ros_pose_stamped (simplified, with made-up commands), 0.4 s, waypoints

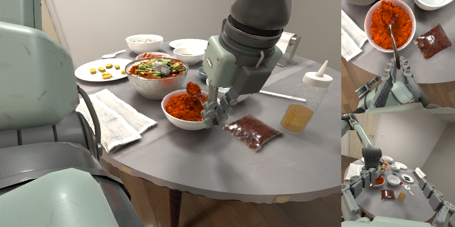R 389 16 333, 38 92 -7, 92 -36 15, 116. L 354 236 96, 13 27 -96, 90 -43 0, 9. Camera 121 70 304, 49 65 -58, 80 -60 0
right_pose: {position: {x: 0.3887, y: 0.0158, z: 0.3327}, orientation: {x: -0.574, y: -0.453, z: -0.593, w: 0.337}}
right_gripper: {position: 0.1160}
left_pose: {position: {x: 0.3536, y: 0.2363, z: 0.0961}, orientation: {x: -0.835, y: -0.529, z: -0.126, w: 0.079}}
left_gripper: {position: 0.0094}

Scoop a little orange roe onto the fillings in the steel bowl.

right_pose: {position: {x: 0.3887, y: 0.0156, z: 0.3327}, orientation: {x: -0.574, y: -0.453, z: -0.593, w: 0.337}}
left_pose: {position: {x: 0.3530, y: 0.2355, z: 0.0991}, orientation: {x: -0.834, y: -0.528, z: -0.132, w: 0.086}}
left_gripper: {position: 0.0003}
